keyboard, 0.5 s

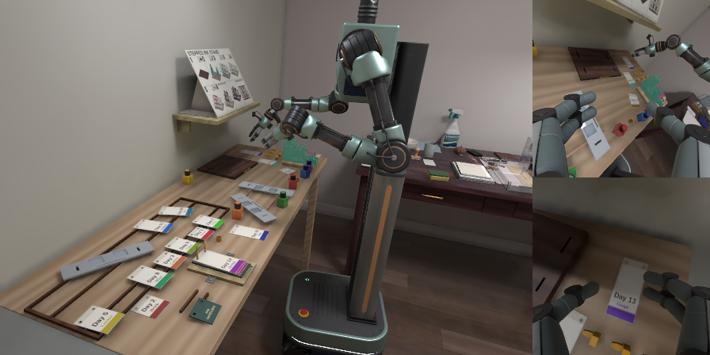R -54 531 1807, -57 82 -3, -2 2 100, 56, tips 0 -37 135, 12 36 136, -12 36 136. L 57 364 1277, -21 50 84, 76 -45 46, 67, tips 0 43 142, 12 -41 143, -12 -41 143. Base. Camera 615, 2 39 92, 100 -5 0

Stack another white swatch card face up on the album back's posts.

R> a4 f45 w12 i1 e18 l1
